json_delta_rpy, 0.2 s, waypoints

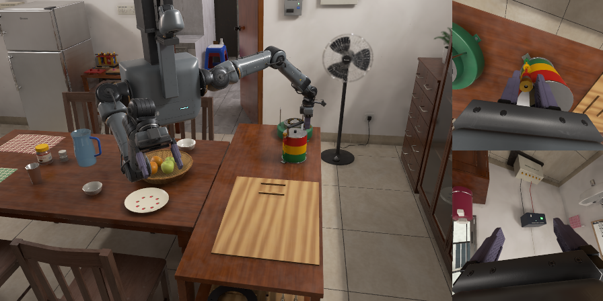R 674 -224 567, 78 0 -62, 0 100 0, 94. L -43 848 189, 1 0 -100, 84 -54 1, 31. Base. Camera 1670 -490 1144, -80 38 -46, 44 90 -3

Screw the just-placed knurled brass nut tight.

{"right": {"position": {"x": 0.0, "y": 0.0, "z": 0.1}}, "left": {"position": {"x": -4.3, "y": 1.4, "z": 0.6}, "rotation": {"roll": 0.0, "pitch": 0.0, "yaw": 24.7}, "grip": 0.43}, "base": {"forward": 0.0, "left": 0.1, "turn_left": 0.0}}
